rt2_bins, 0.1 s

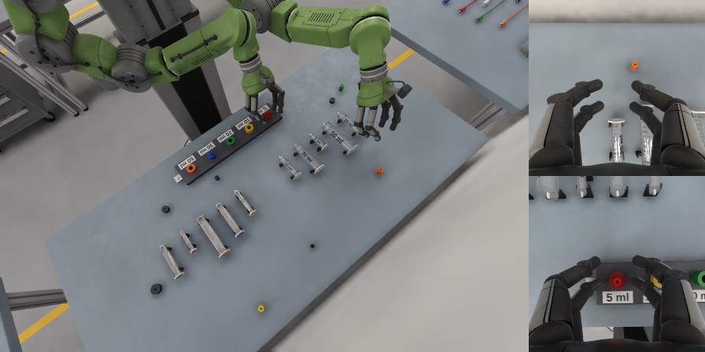R 365 101 47, 43 0 -90, 0 -100 0, 44, tips 18 -30 147, 18 30 146, -18 29 147, -18 -29 147. L 636 278 91, 56 -5 -83, -6 -100 2, 40, tips 18 28 146, 18 -28 147, -18 -28 147, -18 28 147. Base. Camera 752 -165 675, -33 18 -93, 62 78 -7

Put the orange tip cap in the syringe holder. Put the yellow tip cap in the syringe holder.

0 128 128 128 128 128 128 171 128 129 128 128 128 128 128 128 128 128 128 128 128 128 128 128 128 128 174 128 128 128 128 128 128 128 128 128 128 128 128 128 128 128
